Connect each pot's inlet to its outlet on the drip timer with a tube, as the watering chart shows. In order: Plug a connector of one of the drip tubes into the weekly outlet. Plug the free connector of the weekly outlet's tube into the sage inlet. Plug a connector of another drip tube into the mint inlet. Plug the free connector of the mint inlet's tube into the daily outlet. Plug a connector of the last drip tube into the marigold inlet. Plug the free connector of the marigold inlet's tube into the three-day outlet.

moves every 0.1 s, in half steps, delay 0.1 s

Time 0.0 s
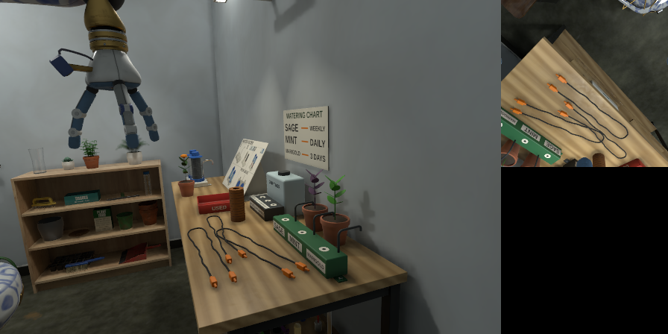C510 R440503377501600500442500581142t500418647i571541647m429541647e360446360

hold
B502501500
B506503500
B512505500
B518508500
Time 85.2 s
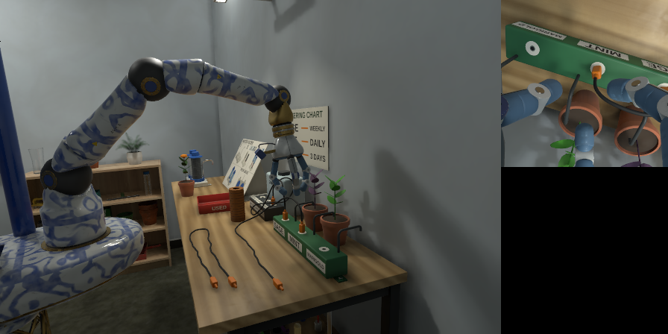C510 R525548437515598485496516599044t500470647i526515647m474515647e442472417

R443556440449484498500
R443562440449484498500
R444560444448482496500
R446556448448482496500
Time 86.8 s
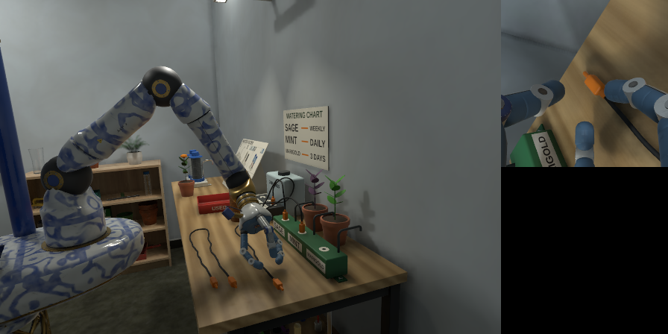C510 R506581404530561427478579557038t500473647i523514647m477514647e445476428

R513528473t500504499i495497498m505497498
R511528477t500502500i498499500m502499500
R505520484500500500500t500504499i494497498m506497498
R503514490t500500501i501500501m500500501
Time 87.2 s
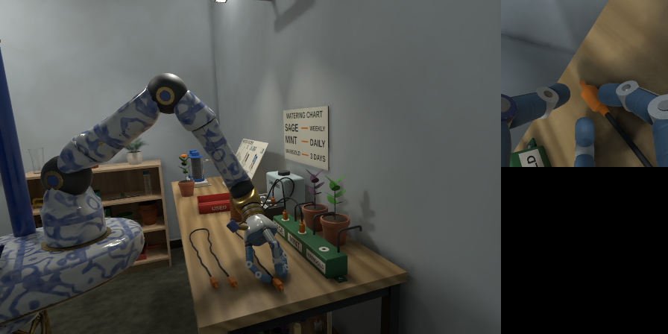C510 R508587399529562427477579557029t500477646i519511646m481511646e449480426

R502510496
R502508499
R500504500t500499500
R499504498m498502501
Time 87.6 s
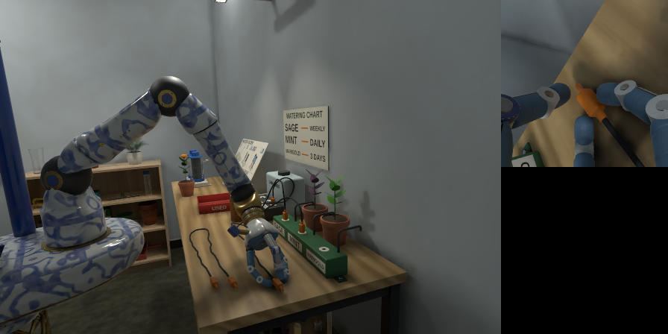C510 R509589398529562427477579557027t500477647i519509646m482510646e450482426

Ri501502501
Ri502503501m497503501
Ri502504501
Rm497504501
Rt500503500i499501501m501501501
R500504500t500509500i493498501m506498501
Rt500506499i497500500m503499500
Rt500506497i493497497m507497497
Rt500511495i486493493m514493493
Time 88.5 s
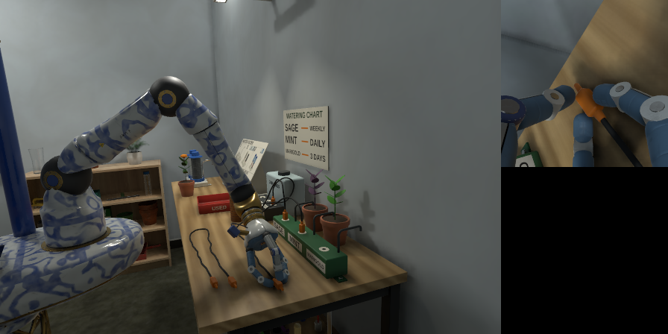C510 R509589398529562427477579557018t500483647i515507647m485507646e450482426

R500502500t500515493i480490489m520490489
Ri481491489
hold
Ri481493489m518493489
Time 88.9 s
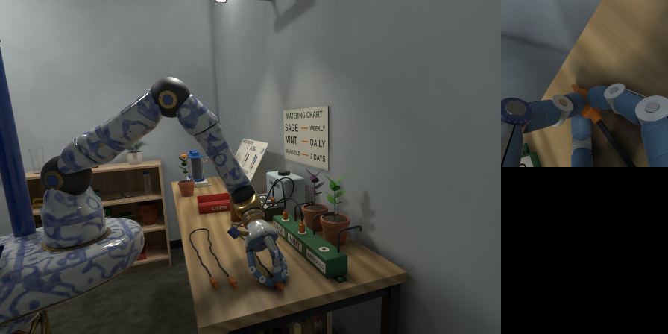C510 R509590398529562427477579557006t500492643i512504645m488504644e450483426

Rt500506497m519493489
hold
Rm519494489
hold
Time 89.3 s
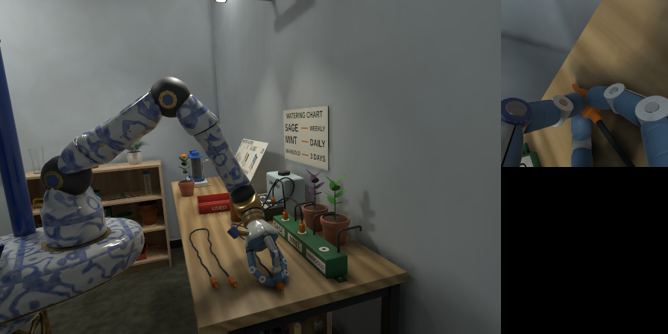C510 R509590398529562427477579557006t500492643i512504645m488504645e450483426

hold
R500480500t500507496i480493488m520493488
R501458502502502499500
R500430507504504495500e468454491
R502408516506508491500e457444492
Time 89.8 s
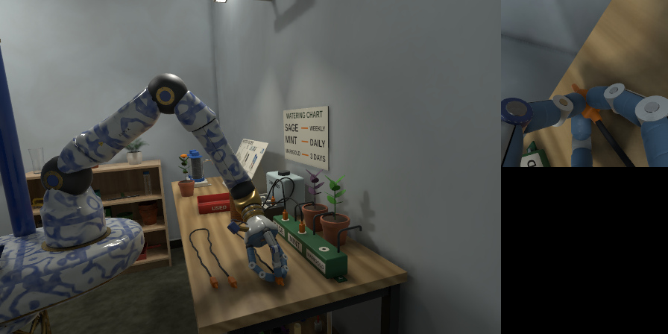C510 R509587398529562427477579557006t500492643i512504645m488504645e448480426

R503396528512514486500i479493488m521494488
R505392541516520481500
R508396551519524476500
R510402560524528472500i479494488
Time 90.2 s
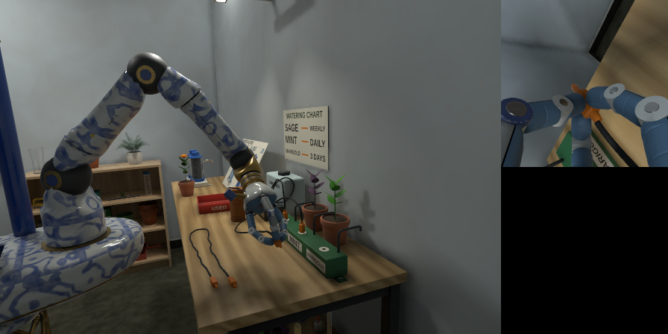C510 R510564404529565430492575566006t500492643i512504645m488504645e437467425

R512408566526532471500
R512412570529532471500
R516414575531532472500e479486508
R517416577531532475500e489492508
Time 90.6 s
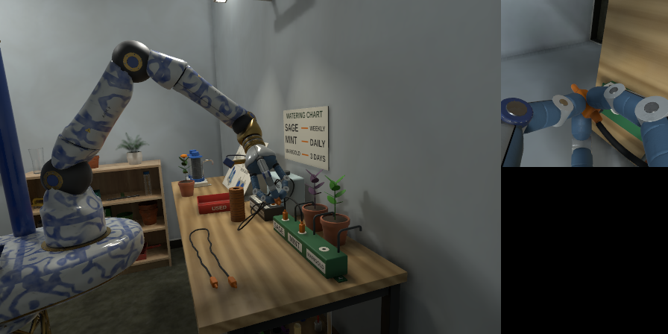C510 R512543419529572437523559577006t500492643i512504645m488504645e429460428

R518420579531528477500i479494487e495496514
R519422580529526479500e499500516
R521424582530524480500i478494487m521494488
R520428585531522482500t500506497
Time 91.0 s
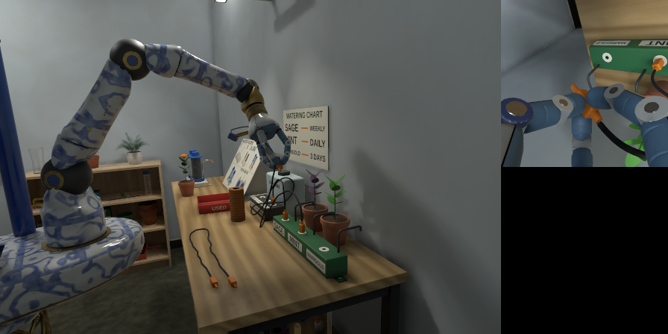C510 R515527434529580447547537580006t500492643i512504645m488504645e427459431

R518436591531520485500
R513446598531520485500
R503468605530522483500i478495487
R492488608529524481500
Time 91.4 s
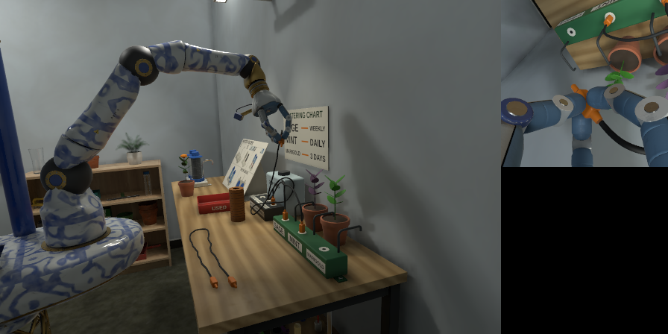C510 R519512454532586461563511577006t500492643i512504645m488504645e430462437

R482514607526526481500
R474536603523526483500m522495487
R470552597521526485500
R471560591520528483500
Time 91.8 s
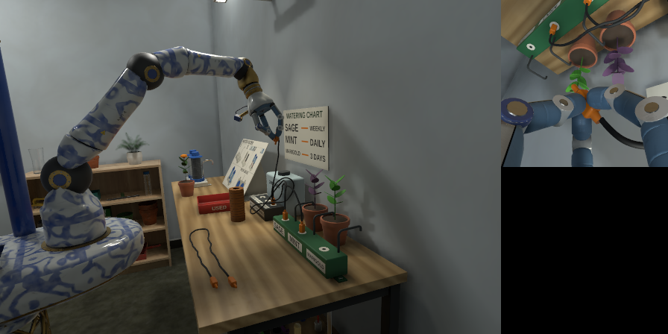C510 R516513481538588473578485561006t500493643i512504645m488504645e430464446

R471564589520528483500e499514536
R471568589520528483500e503518540
R474568589520532483500t500505497i477495487
R479568590523532483500
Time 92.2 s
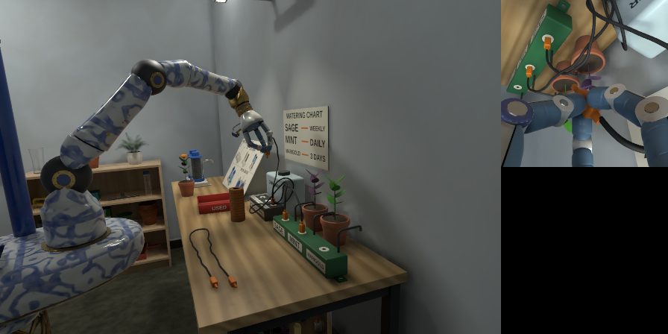C510 R511526499543587476585469542006t500493643i512504645m488504645e429466455

R482570590526532481500
R485570588526534481500i477495486
R488572588527534483500
R490578584527532483500m523495487
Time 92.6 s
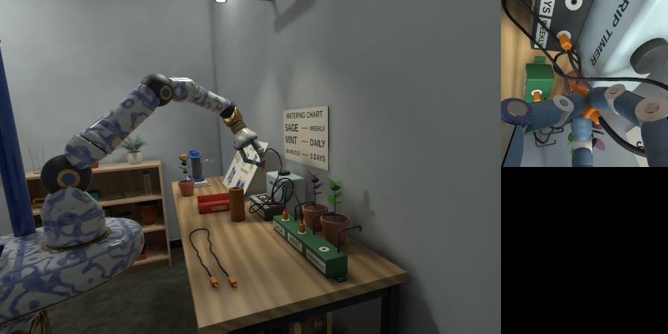C510 R506541518549585479587453513006t500493643i512504645m488504645e429475468

R493582572525528484500
R497582560522524486500t500504498
R500570537513516490500
R500552517506506495500e508532514
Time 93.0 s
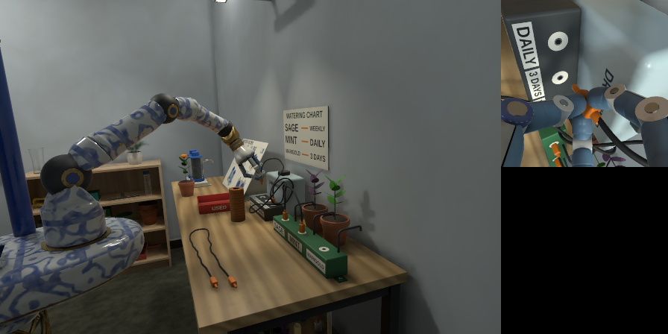C510 R505558536554582483581443484006t500493643i512505645m488504645e429488481

R499528506
hold
hold
hold
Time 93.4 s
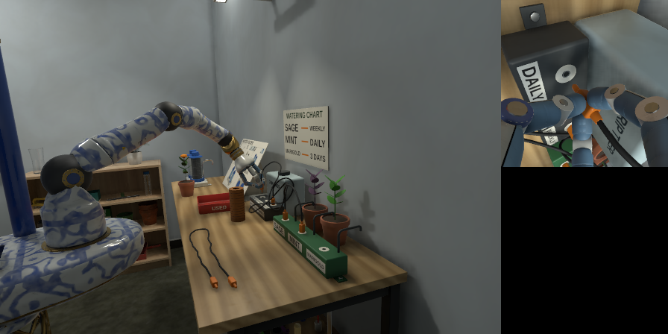C510 R505568540556581483578442477006t500493643i512505645m488504645e430493483

hold
hold
R500504500t500505497i475493483m525494484
R503508500497500500500i474493483m526494484
R503512500
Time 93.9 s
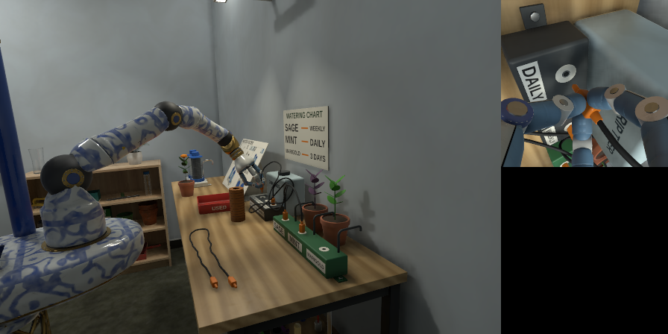C510 R505568540556581484578442477006t500493643i512505645m488504645e430493483

R500516500497500500500i475494484
R500516500m525494484
R500512500
hold
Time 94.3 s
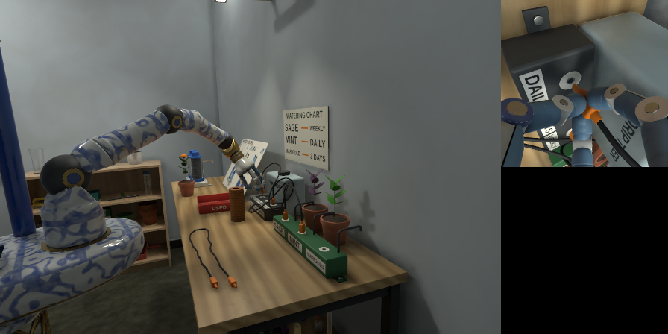C510 R505571540556581482578441479006t500493643i512504645m488504645e430495485

Rt500505498
hold
Rm526494484
Rt500507496i471492480m529492480
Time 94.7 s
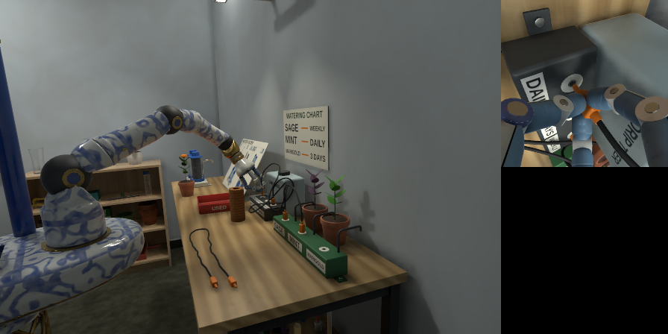C510 R505572540556581482578441479006t500493643i512504645m488504645e430495485

R500502500497500500500t500509495i469490478m531491478
R500504500496500498500t500509494i469490477m531491477
R500508500496500498500t500509495
R500510500
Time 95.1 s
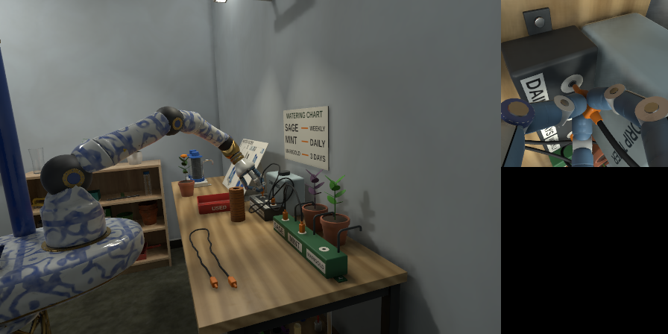C510 R505572540557580481577440479005t500493643i512504645m488504644e430496485

R500510500t500508495
R500510500
R502512499m531491478
R502512499t500507496i470491478m530491479
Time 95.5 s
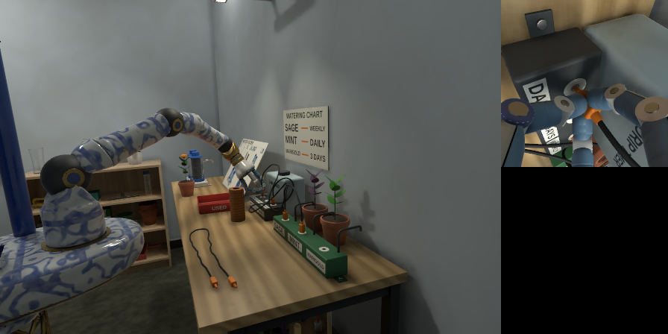C510 R505574540557580480577440480005t500494642i512504645m488504644e430498486

R502514499
Rm530491479
hold
Ri469491478
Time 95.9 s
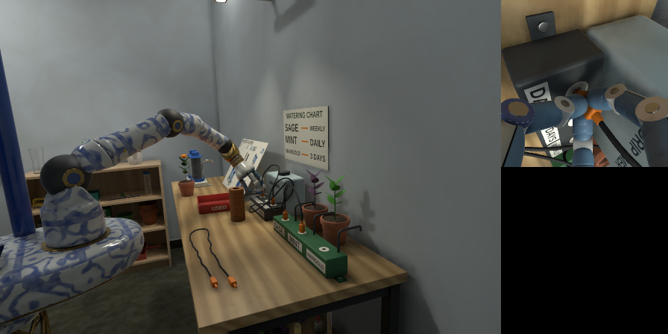C510 R505575540557579480577439480005t500494642i512505645m488505644e430498486

hold
Rt500506497
Rt500505498i476493485m524493485
R502504499t500502499i491498496m509498496
R500500500t500499500i501500500m500500501
R502500499i501501500m499500500
R502498499t500498500i501501500m499501500
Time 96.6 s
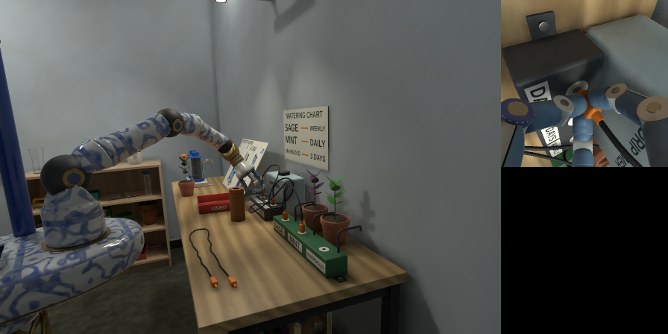C510 R505575540557580480577440480008t500493643i513505645m487505645e430498486

R502494499t500497500i501501499m499501499
R503490498501494504500m499501499
R505482496505478516500
R507478492509462526500
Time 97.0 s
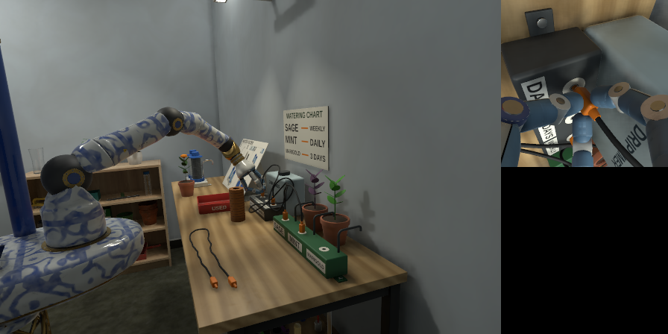C510 R505574540556580481578441481012t500490643i515506645m485506645e430497485

R507474490511454529500
R508474491513452528500m501500500
R506482495513460520500
R505494496511472514500t500496502i501501501m500501501
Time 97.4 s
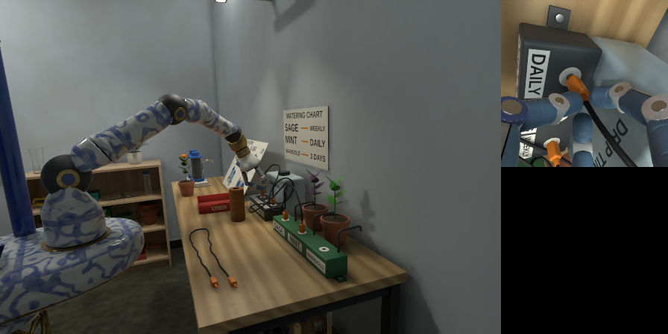C510 R507568539541591506591459507012t500490643i515506644m485506644e438488472

R502498499506484508500t500494503i501502502m498502502
Rt500493503i502503502m498503502
Rt500495502
hold
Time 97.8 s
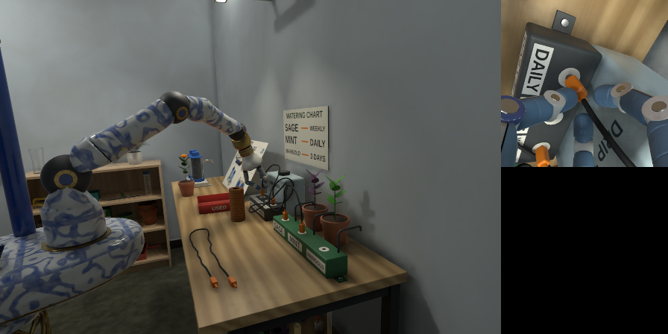C510 R507568539535593513592463515019t500483645i516509646m484508646e441487466

Rt500501501i498499500m502499500
Rt500504500i496498500m504498500
Rt500504500
Rt500505500i496498500m504498500
Rt500504500i496498500m504498500
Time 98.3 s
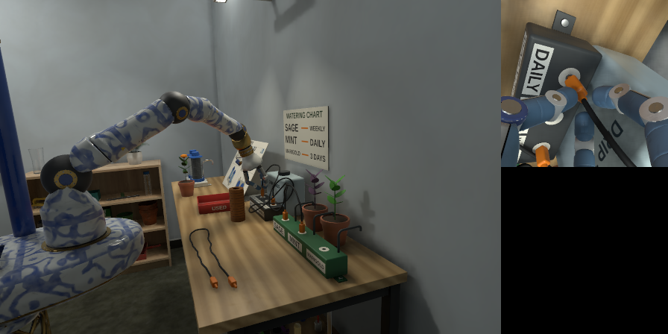C510 R507568539535593513592463515015t500485646i514508646m487508646e441487466

Rt500504500i496498500m504498500
Rt500504500i496498500m504498500
Rt500504500i496498500m504498500
Rt500504500i496498500m504498500
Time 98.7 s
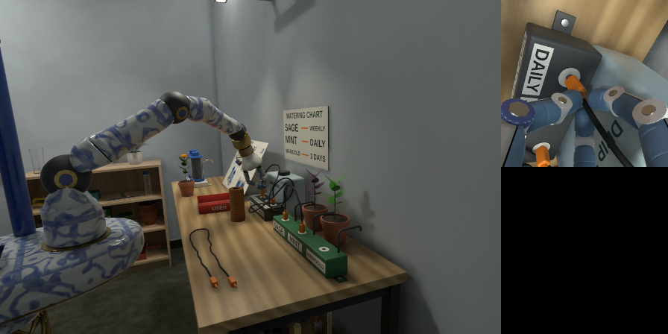C510 R507568539535593513592463515007t500489646i510506647m490506646e441487466

Rt500499500i495497500m504497500
Ri494497499m505497499
Ri498499499m506496499
Rt500506498i492496496m508496496
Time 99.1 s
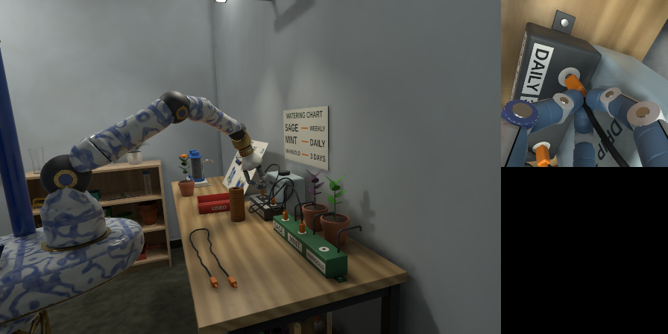C510 R507568539535593513592463515004t500490647i509505648m492504648e441487466

Rt500516492i479489486m520490486
Rt500524485i468484474m529484474
R500504500t500521487i471485478m527485478
hold
